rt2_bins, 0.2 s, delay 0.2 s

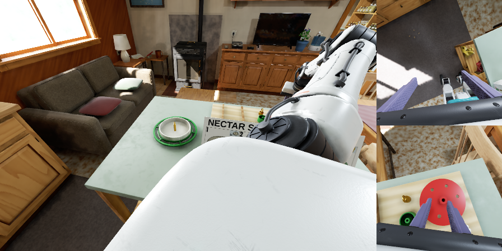R -63 -905 92, -6 -39 -92, -99 14 0, 44. L 464 176 409, 0 0 -100, 0 -100 0, 128. Base. Head -62 40. Camera 110 -75 526, 36 -68 -64, -88 -47 0

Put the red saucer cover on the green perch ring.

0 127 127 125 128 128 127 167 128 128 128 128 128 128 0 128 128 128 128 128
